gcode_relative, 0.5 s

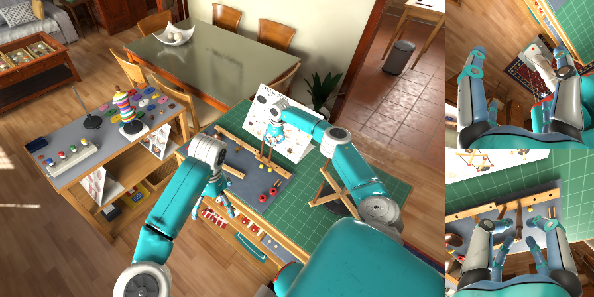R 543 -562 199, 0 0 -100, -49 87 0, 34, tips 0 -24 123, 24 0 123, 0 24 123, -24 0 123. L 419 -14 493, 0 0 -100, -1 -100 0, 126, tips 0 73 123, 73 0 123, 0 -73 123, -73 0 123. Base. Camera 144 225 1133, 45 -47 -76, -74 -67 -2

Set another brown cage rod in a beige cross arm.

T1 G91 G1 X-0.5 Y-1.2 Z-25.6 A0.0 B0.0 C0.0 S34.1
